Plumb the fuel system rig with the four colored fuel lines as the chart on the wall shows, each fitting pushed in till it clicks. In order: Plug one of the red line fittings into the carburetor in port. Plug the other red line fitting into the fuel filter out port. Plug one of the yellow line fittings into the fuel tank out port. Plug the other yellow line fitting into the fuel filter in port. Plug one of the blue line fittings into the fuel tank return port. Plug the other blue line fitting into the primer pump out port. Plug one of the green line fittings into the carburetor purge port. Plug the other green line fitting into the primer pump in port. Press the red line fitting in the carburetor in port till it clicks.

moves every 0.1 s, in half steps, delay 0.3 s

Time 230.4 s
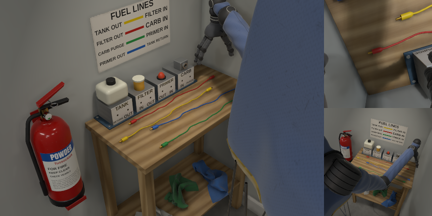C535 R554698633499600499406499465152t500408677i515590678m485590678e597676518

R498496497
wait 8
R501496494503500501500t500501500i500499500m500499500
R502496477512500504500t500509500i500491500m500491500
R506494456524500508500t500512500i500488500m500488500
R508490441534500512500t500511500i500489500m500489500
R510488437536500513500t500509499i500490499m500490499
R510490434536498513500t500507500i500489500m500489500
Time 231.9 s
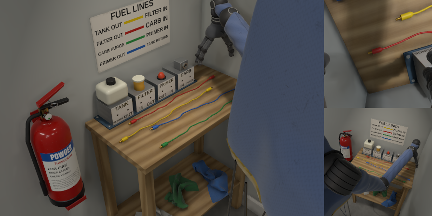C535 R555698631497600505406499465149t500413677i515585679m485585679e598679515

R513492430535498514500t500506500i500489500m500489500
R515490429536500515500t500506500i500489500m500489500
R516490431537500514500t500507500i500489500m500489500
R515490429537500514500t500507500i500489500m500489500
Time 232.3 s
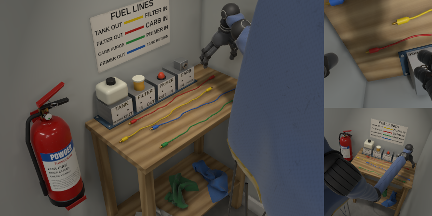C535 R557696619488595530407500465123t500425677i515571678m485571678e606694495

R516490431537500514500t500508500i500489500m500489500
R515490429537500514500t500508500i500489500m500489500
R516490431537498514500t500509500i500488497m500488497e641518409
R516490431536496515500t500509500i500488492m500488492
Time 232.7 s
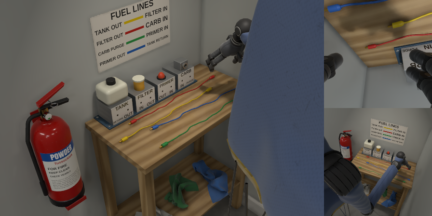C535 R561694605479582553406499465102t500433677i515558678m485558678e619705471

R515490429533494515500t500509499i500488486m500488486e632496417
R514488425526486512500t500509500i500488485m500488485e608494413
R515488419520478509500t500511494i500489489m500489489e575494401
R514490425516476506500t500512489i500490495m500490495e558492412
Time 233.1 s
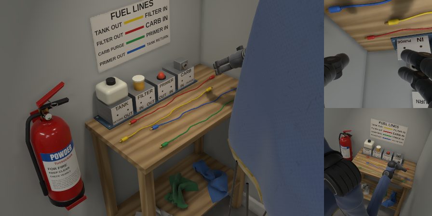C535 R564692594473566570407499464080t500442677i515545675m485545675e650709454

R510492441511480507500t500512485i500491498m500491498
R506496468t500512487i500494500m500494500
Rt500510492i500495500m500495500
R496500498t500508496
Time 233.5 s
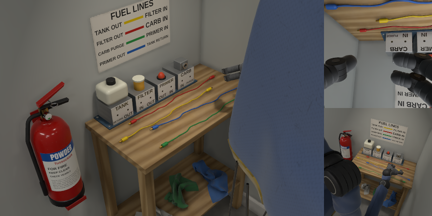C535 R568689577459552575412500452049t500458669i515529660m485529660e668707437

Rt500506499
Rt500505500
hold
Rt500504499i500498499m500498499 B499503506
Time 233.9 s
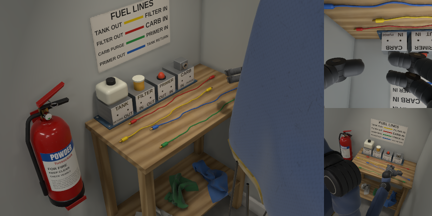C535 R568689575456550574414499449031t500470658i515523660m485523660e673706433

Rt500503500i500499500m500499500 B498509516
Rt500502499i500498499m500498499 B496516527
R493496497502500499500t500501500i500501500m500501500 B494522538
R495496496i500501500m500501500 B492528549
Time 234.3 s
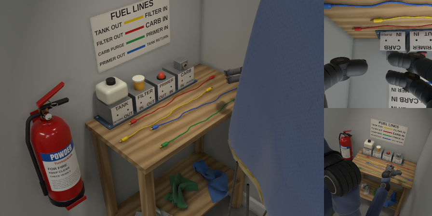C535 R567689574455550574414498449026t500474658i515523660m485523660e672706434

Rt500500501 B490533559
R500498496 B488537566
B487540573
B486543578
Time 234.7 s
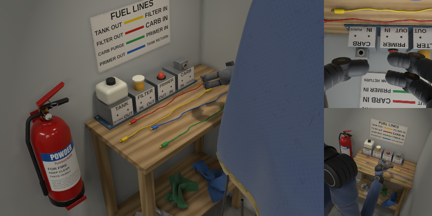C535 R536689564446550568421499438024t500476658i515522660m485522660e660706437

B486545580
B486545581
B485545582
B485545580
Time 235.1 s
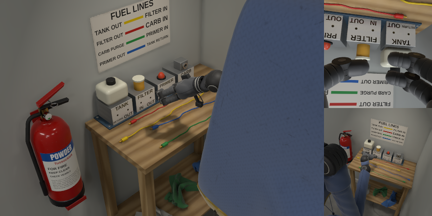C535 R488689538433550555436499423024t500476659i515523660m485523660e637706440

B487542575
B488539569
B490534561
B491529552
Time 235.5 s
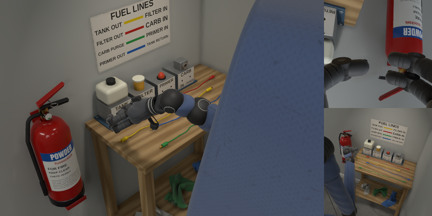C535 R442689498422550538456499410024t500476659i515523660m485523660e611706438

B493524543
B495519533
B497512521
hold
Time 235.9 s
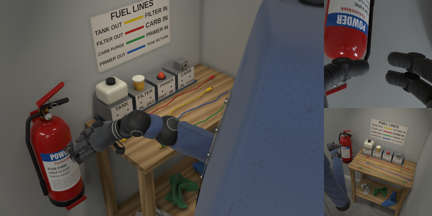C535 R416689464417550524472499404024t500476659i515523660m485523660e591706432

hold
hold
hold
hold
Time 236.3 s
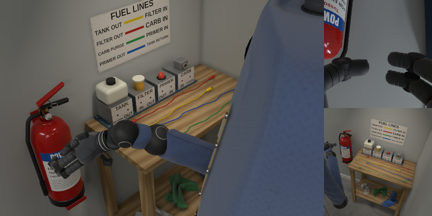C535 R409689452416550520477499403024t500476659i515523660m485523660e584706429

hold
hold
hold
hold
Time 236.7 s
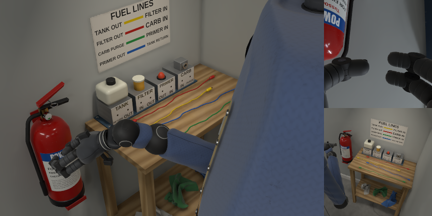C535 R409689453416550520477499403024t500476659i515523660m485523660e584706429

Re505494523
Re511484555
Re515476580
R501498497e515470587
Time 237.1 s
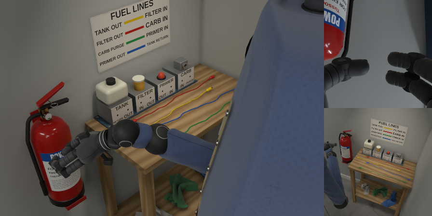C535 R409689453416550520477499403024t500476659i515523660m485523660e584706429

Re513468589
R501498494e511466588
Re508464587
Re507460586
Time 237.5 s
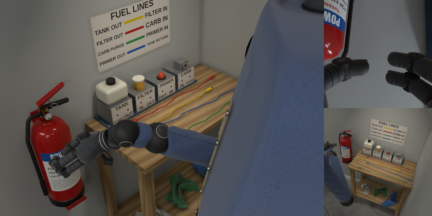C535 R409689453416550520476499403024t500476659i515523660m485523660e586702442

Re503458583
R502498496e500456583
Re499456581
Re495454579
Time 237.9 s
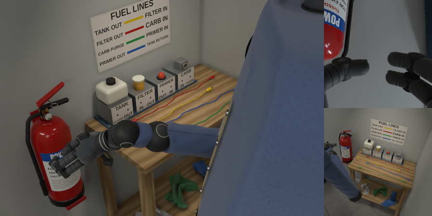C535 R409689453416550520476499403024t500476659i515523660m485523660e587696459

Re493452575
Re492450574
R502500496e490450570
Re489450569
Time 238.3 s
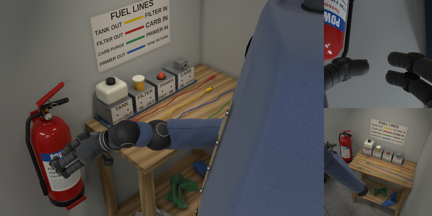C535 R409689453416550520476499403024t500476659i515523660m485523660e586687474

Re487450565
Re485448562
Re485448559
Re484448557
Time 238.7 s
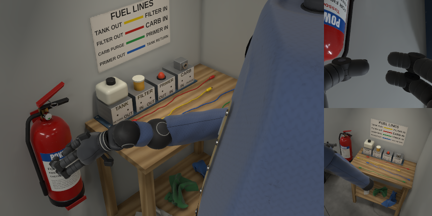C535 R409689453415549520476499403024t500476659i515523660m485523660e583679487

R502498496499500498500e482450554
R501498497e483450551
Re482450549
Re482452547
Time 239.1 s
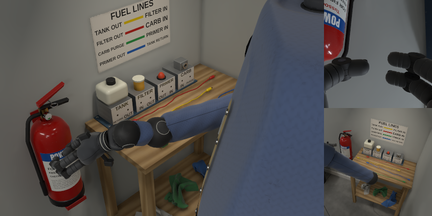C535 R409689453415549520476499403024t500476659i515523660m485523660e579669498

R502498496e481452545
Re482450542
R502498496e481452538
Re480452536
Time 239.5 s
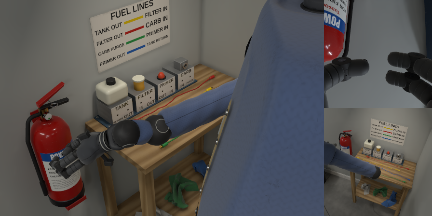C535 R409689453416550520476499403024t500476659i515523660m485523660e574661507

Re479454534
Re478456533
Re480456532
Re480456529
